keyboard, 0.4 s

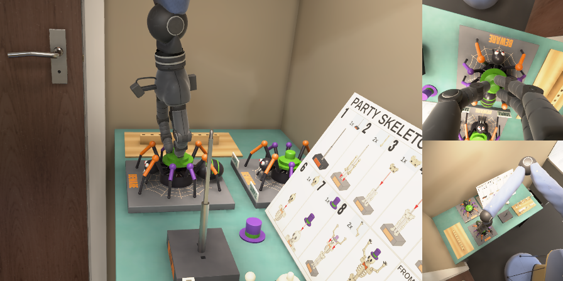R -44 372 883, 11 99 9, -35 -4 93, 9, tips 0 -16 176, 15 12 177, -15 19 177. Base. Camera 1276, 3 37 93, 100 -8 0

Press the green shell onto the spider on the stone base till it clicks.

> f8 w1 x9
